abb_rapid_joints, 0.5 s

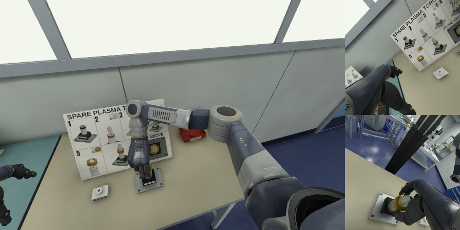R joints 6 84 -90 58 118 -103 -114, 431 -4 105, 0 0 -100, -98 19 0, 41, tips 15 19 124, 24 74 125, 6 75 125, -10 40 66, -22 39 59. L joints 84 61 -53 126 66 -101 20, 378 334 212, 0 0 -100, -100 0 0, 96, tips 15 12 123, 21 -106 124, 4 -106 125, -13 -107 122, -28 -104 102. Torso joints 541. Base. Camera 116 -22 614, 75 -21 -63, -27 -96 0
T_ROB_R: MoveAbsJ [6.1,83.6,-89.8,58.2,117.8,-102.8,-114.1], vmax, fine, tool0;
T_ROB_R: g_MoveTo 40.7;
T_ROB_R: Set_thumb [15.0,18.7,124.3];
T_ROB_R: Set_index [24.2,74.1,125.3];
T_ROB_R: Set_middle [6.0,74.7,125.1];
T_ROB_R: Set_ring [-10.1,40.0,66.3];
T_ROB_R: Set_little [-21.6,38.5,59.0];
T_ROB_L: MoveAbsJ [84.4,60.9,-53.0,126.2,65.9,-101.4,20.3], vmax, fine, tool0;
T_ROB_L: g_MoveTo 96.0;
T_ROB_L: Set_thumb [15.1,12.0,123.1];
T_ROB_L: Set_index [21.1,-105.7,124.2];
T_ROB_L: Set_middle [4.0,-106.2,125.3];
T_ROB_L: Set_ring [-12.5,-106.9,121.5];
T_ROB_L: Set_little [-28.1,-104.4,102.2];
Set_torso [541.4];
Set_base [0.0,0.0,0.0];

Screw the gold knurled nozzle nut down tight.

T_ROB_R: MoveAbsJ [7.4,83.4,-89.4,59.3,118.1,-101.5,-111.2], vmax, fine, tool0;
T_ROB_R: g_MoveTo 21.6;
T_ROB_R: Set_thumb [15.8,35.5,121.3];
T_ROB_R: Set_index [22.9,67.6,124.0];
T_ROB_R: Set_middle [6.0,67.8,122.8];
T_ROB_R: Set_ring [-10.1,40.0,61.6];
T_ROB_R: Set_little [-20.4,39.8,55.8];
T_ROB_L: MoveAbsJ [84.5,60.9,-53.0,126.2,66.0,-101.5,20.3], vmax, fine, tool0;
Set_base [-0.1,0.1,0.0];
